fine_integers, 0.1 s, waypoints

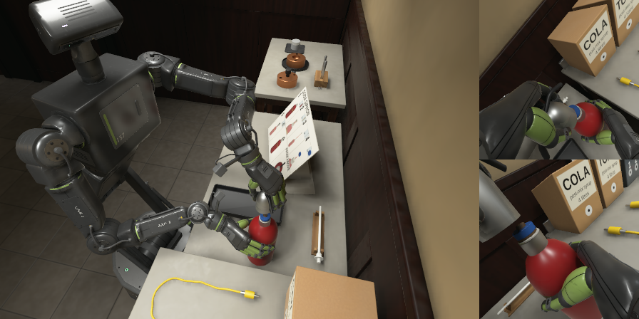R 579 -25 143, 64 64 -42, 71 -71 1, 89, tips 15 -2 125, 20 104 123, 4 99 126, -13 101 122, -28 105 101. L 564 -18 298, 0 0 -100, -99 14 0, 41, tips 15 -20 124, 21 -76 125, 4 -76 126, -13 -68 122, -28 -71 109. Base. Camera 695 -473 966, -29 63 -72, 91 42 1
57936,-2505,14279,-21639,-9046,-13951,8935,1453,-241,12528,2018,10441,12285,400,9948,12649,-1258,10134,12223,-2815,10531,10112,56436,-1781,29777,-20633,23660,55,4139,1540,-1956,12432,2094,-7589,12530,400,-7600,12565,-1256,-6780,12181,-2769,-7136,10915,0,0,0

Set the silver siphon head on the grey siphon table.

57924,-2356,14210,-21680,-9006,-13864,7392,1468,2916,12634,2136,9821,12491,298,7866,12572,-1153,9044,12390,-2806,10537,10107,52137,4746,29458,-17902,25767,43,2717,1876,-5607,11217,1991,-5458,12022,484,-6297,12237,-1256,-6880,12180,-2757,-7151,10913,-13,28,1
